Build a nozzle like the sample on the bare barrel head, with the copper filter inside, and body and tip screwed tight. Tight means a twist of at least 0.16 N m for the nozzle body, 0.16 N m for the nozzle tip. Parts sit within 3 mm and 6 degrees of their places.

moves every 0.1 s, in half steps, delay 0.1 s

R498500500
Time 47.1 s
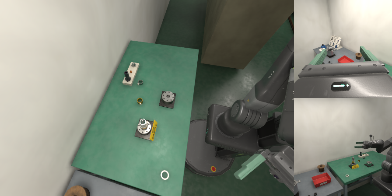C561 R555590235416507447446493584110e629559349

B502495502
B506483506
B511469510
B514463511
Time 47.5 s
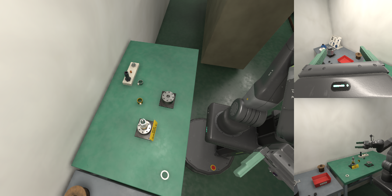C561 R556590240417507445445493583110e628559356

B513467510
B508479507
hold
hold
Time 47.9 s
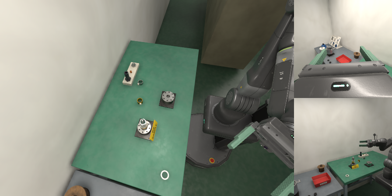C561 R556590251418507443443493582110e626559367

hold
hold
hold
hold
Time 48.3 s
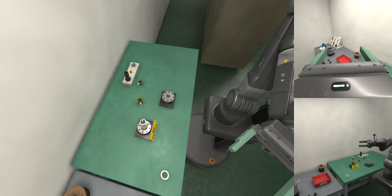C561 R557590250418507443443493582110e626559366

R500500500
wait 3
R491502510500504500460
R482504523500508500460
R469510544502514498460
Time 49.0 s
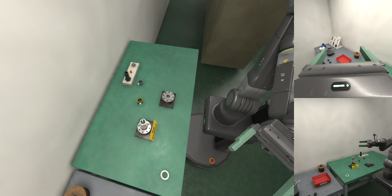C561 R556590251417507445445493583110e627559367

R454516565503522495500
R438522586507532493471
R428524600509540490500
R425528608510544486500
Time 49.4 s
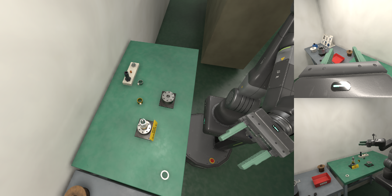C561 R545594266408512462460492591060e634560367

R424532612511548484500
R424532612513550480500
R426532612512550478500
R428536612512550476500
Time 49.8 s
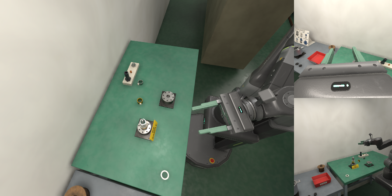C561 R531599287403524491488488599060e638559362

R430536613512552474500
R432536611509552470500
R434536611507552468500
R435538608502550467500
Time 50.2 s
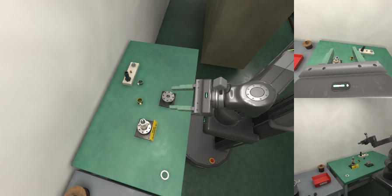C561 R514608314416544532524478595060e631554342

R435540608501548467500
R437540606497546468500
R438542602493544469500
R440542600489540469500
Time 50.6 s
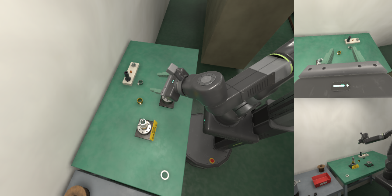C561 R500616337444562555549471582060e612551328

R438544600485536472500
R438546598481532475500
R439548594478530477500
R439548592474526480500
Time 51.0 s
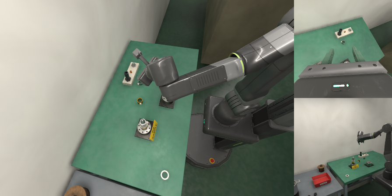C561 R487626358473578557562469572060e586555326

R438550590473522484500
R438554588471518487500
R438556586472514489500
R439560583470510493500
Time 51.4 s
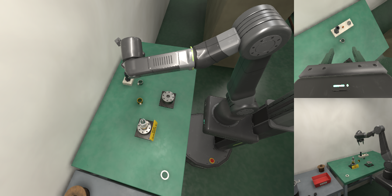C561 R473638377492591542570475567060e562565334

R440566579469508495500
R444572575467504498500
R445578568467500499500
R453586559470496501500
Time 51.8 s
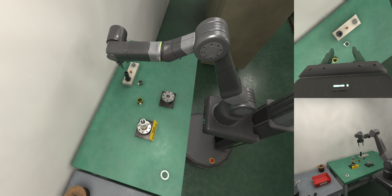C561 R459653393497598519572489569060e542581348

R463592547471494499500
R477584530479496497500
R491570516489498496500
R498548502
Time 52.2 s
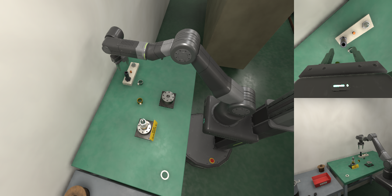C561 R452672403499600501570500572060e532596358

R502530500
R502514498
hold
hold
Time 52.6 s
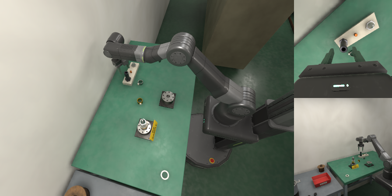C561 R452678403500600500570500572060e531597358

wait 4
R504496499
hold
hold
R502498498
